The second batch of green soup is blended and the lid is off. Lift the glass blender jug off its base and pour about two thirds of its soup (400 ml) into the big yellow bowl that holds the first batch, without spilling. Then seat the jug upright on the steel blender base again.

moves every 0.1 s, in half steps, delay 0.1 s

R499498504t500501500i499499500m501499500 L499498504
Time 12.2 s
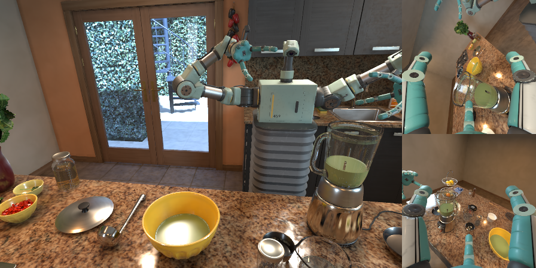C522 R552516478538518409411533469142t500418647i571541647m429541647e477549522 L647551445402519509516542589142t500582647i571459647m429459647e727519504

Rt500503500i495497501m505497501
Rt500521506m521488506
Rt500531507i495497500m521488505
Rt500531505i495497500m521488503 L501496502
Rt500531501i494497500m521488501
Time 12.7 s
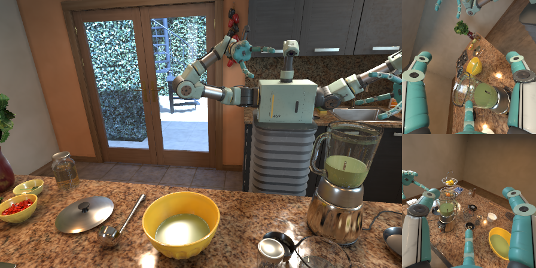C522 R552517478538518409411533469111t500443653i564537648m448530652e477549522 L647551445402519509516542589142t500582647i571459647m429459647e727519504

R501498502t500531498i494496500m521488499
Rt500526496i493496500m521488498
Rt500518494i494496499m520489496
Rt500510495i494497499m518490496
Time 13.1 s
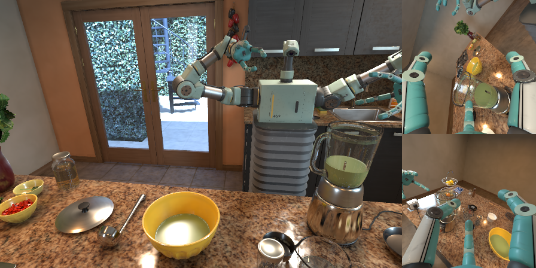C522 R552517478538518409411533469062t500479651i556532648m473516651e477549522 L647551445402519509516542589142t500582647i571459647m429459647e727519504

Rm512493496
hold
Rm503498499
hold
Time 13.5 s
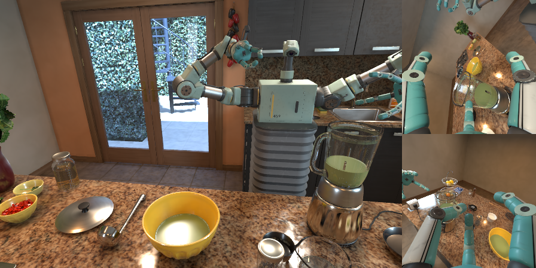C522 R552517478538518409411533469042t500486647i552530647m488507647e477549522 L647551445402519509516542589142t500582647i571459647m429459647e727519504

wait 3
R500496506
hold
R500494506
R499496504
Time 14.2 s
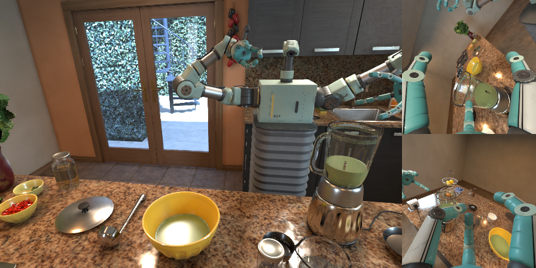C522 R552516478538518409411533469042t500486647i552530647m488507647e477549522 L647551445402519509516542589142t500582647i571459647m429459647e727519504

hold
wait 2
Re491498519
Re485492540
Re480488554
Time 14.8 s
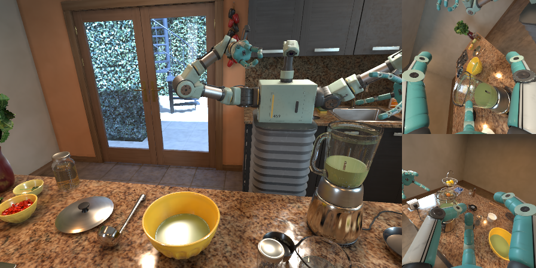C522 R552516478538518409411533469042t500486647i552530647m488507647e476548525 L647551445402519509516542589142t500582647i571459647m429459647e727519504

Re483486555
Re485486555
Re487484556
Re489484555
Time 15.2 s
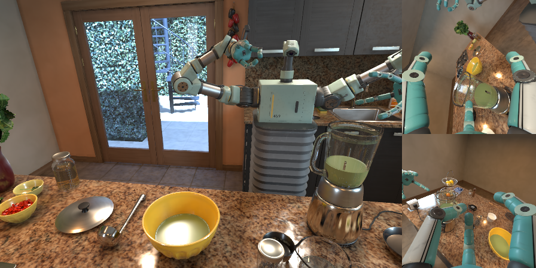C522 R552516478538518409411533470042t500486647i552530647m488507647e473545535 L647551445402519509516542589142t500582647i571459647m429459647e727519504

Re492484550
Re495486545
Re496486543
Re495488541
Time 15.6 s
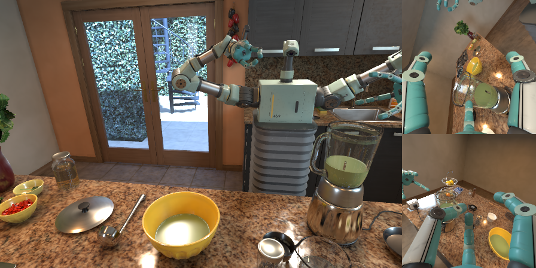C522 R552516478538518409411533469042t500486647i552530647m488507647e472542543 L647551445402519509516542589142t500582647i571459647m429459647e727519504

R499506496499484490500
R500516487500466479500
R501538475499450467500
R504560465498442459500
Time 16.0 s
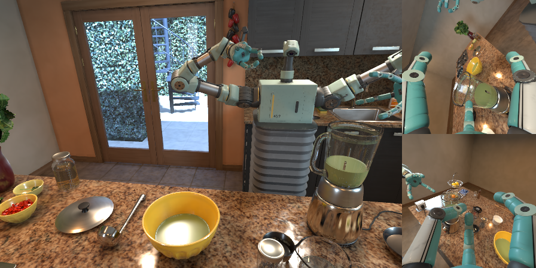C522 R553519476553514416420541456042t500486647i552530647m488507647e469550548 L647551445402519509516542589142t500582647i571459647m429459647e727519504

R505584455497446455500
R511602447493456456500
R516610441491468461500
R522610441488480468500
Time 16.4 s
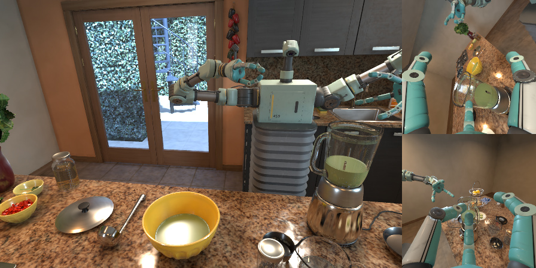C522 R555535468575497434447556436042t500486647i552530647m488507647e466566551 L647551445402519509516542589142t500582647i571459647m429459647e727519504

R526608440490490472500
R536612439490498474500
R544618437490502474500e515562425
R555620438492508473500e525564407
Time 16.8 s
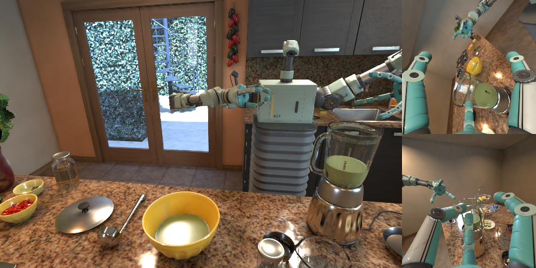C522 R561553457576480438459559431042t500486647i552530647m488507647e467576543 L647551445402519509516542589142t500582647i571459647m429459647e727519504

R562622436494512473500e537580393
R569620438496520472500e551590385
R575616438500524471500e569602380 L501498504
R581614443504532470500
